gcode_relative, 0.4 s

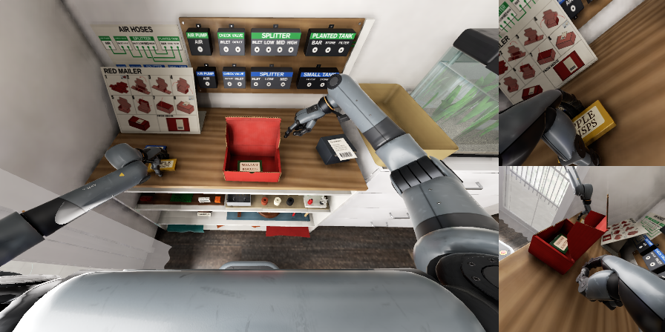R 640 -221 916, 0 0 -100, 9 100 0, 0, tips 35 77 95, 30 110 121, 6 40 65, -13 38 59. L 552 387 815, 0 0 -100, -100 -7 0, 76, tips 17 -1 123, 28 -93 124, 6 -93 124, -17 -94 121. Base. Head 0 55. Camera 121 -1 1423, 57 0 -82, 0 -100 0

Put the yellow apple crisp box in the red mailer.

T2 G91 G1 X0.5 Y-0.3 Z-0.1 A0.3 B-0.2 C-0.1 S68.4
T2 M100 (thumb) -0.1 -4.6 -0.1
T2 M100 (index) -0.4 5.0 0.0
T2 M100 (middle) 0.0 5.0 0.3
T2 M100 (ring) -0.1 3.2 0.0
